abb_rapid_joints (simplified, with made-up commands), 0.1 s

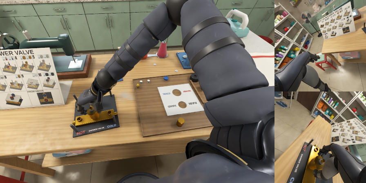R joints 113 19 -139 108 61 -13 52, 487 -10 86, 0 0 -100, 50 87 0, 49, tips 15 15 124, 24 79 126, 6 79 125, -10 40 66, -21 39 59. L joints -36 62 85 133 85 -105 23, 291 466 313, 0 0 -100, -98 -18 0, 96, tips 15 12 123, 21 -106 124, 4 -106 125, -13 -107 122, -28 -104 102. Torso joints 647. Base. Head -30 50. Camera 117 -38 594, 56 -32 -77, -50 -87 0
T_ROB_R: MoveAbsJ [112.6,18.8,-139.2,107.8,60.7,-12.7,52.5], v10, fine, tool0;
T_ROB_R: g_MoveTo 48.9;
T_ROB_R: Set_thumb [14.5,14.7,124.3];
T_ROB_R: Set_index [24.2,78.6,125.6];
T_ROB_R: Set_middle [6.4,78.6,125.5];
T_ROB_R: Set_ring [-9.8,40.3,66.1];
T_ROB_R: Set_little [-21.2,39.1,59.4];
T_ROB_L: MoveAbsJ [-36.2,62.2,85.1,133.5,85.1,-105.0,23.1], v10, fine, tool0;
T_ROB_L: g_MoveTo 96.0;
T_ROB_L: Set_thumb [15.1,12.1,123.1];
T_ROB_L: Set_index [21.1,-105.7,124.2];
T_ROB_L: Set_middle [4.0,-106.2,125.3];
T_ROB_L: Set_ring [-12.5,-106.9,121.6];
T_ROB_L: Set_little [-28.1,-104.4,102.2];
Set_torso [647.0];
Set_base [0.0,0.0,0.0];
Set_head [-30.1,50.1];

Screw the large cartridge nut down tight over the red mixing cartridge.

T_ROB_R: MoveAbsJ [114.7,16.1,-142.8,106.5,66.5,-7.3,46.7], v150, fine, tool0;
T_ROB_R: Set_thumb [14.7,14.8,124.3];
T_ROB_R: Set_index [24.3,78.3,125.6];
T_ROB_R: Set_middle [6.4,78.5,125.5];
T_ROB_R: Set_ring [-9.8,40.4,65.9];
T_ROB_R: Set_little [-21.2,38.6,59.2];
T_ROB_L: Set_thumb [15.0,12.0,123.1];
